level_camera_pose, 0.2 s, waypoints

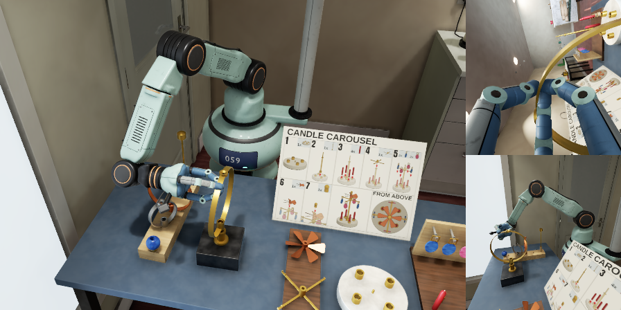R -27 656 734, 95 -7 -29, 25 73 63, 0, tips 0 -12 146, 8 -1 145, -1 1 144. Base. Camera 1769, 1 60 80, 100 -1 0
R493664433595493471525573563000t500500500i500500500m500500500 B500500500

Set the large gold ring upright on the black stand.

R494664434596493471524573563044t500531478i463484462m532478461 B499500500
